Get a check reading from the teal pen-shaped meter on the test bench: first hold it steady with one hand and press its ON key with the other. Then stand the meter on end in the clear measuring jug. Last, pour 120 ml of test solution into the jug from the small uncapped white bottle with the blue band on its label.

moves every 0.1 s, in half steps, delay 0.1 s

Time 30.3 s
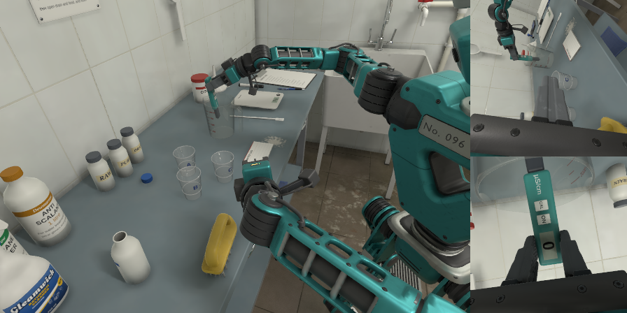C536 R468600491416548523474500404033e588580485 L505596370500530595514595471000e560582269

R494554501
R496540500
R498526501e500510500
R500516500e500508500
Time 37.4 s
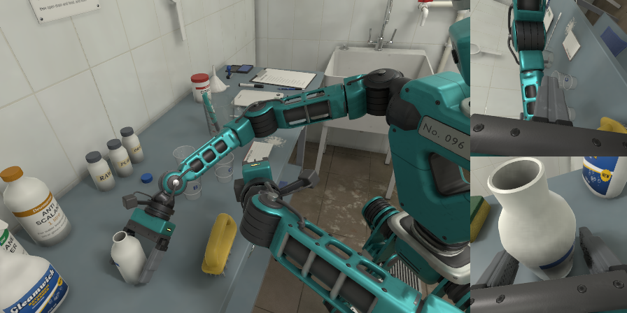C536 R431640335458553426413500550082e511595420 L505596370500530596514595471000e560582269

R500500500500500500494
hold
R500500500500500500494
hold
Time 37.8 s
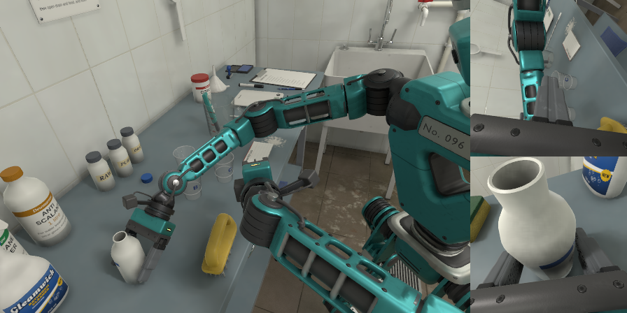C536 R431640335458553426413500550070e511595420 L505596370500530596514595471000e560582269

R500500500500500500494
hold
R500498500
R500490500
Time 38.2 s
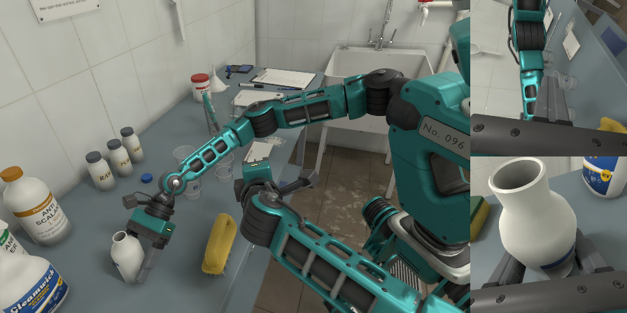C536 R431640335458553426413500550063e511595420 L505596370500530596514595471000e560582269

R500478500500500500494
R500454500
R500432500
R501414502
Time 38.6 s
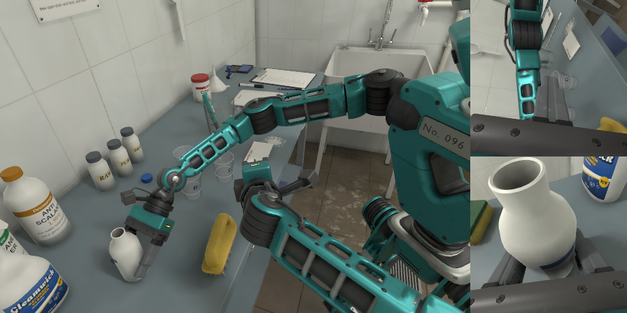C536 R431635335458553426413500550063e510592421 L505596370500530596514595471000e560582269

R500408500
R500438500
hold
hold
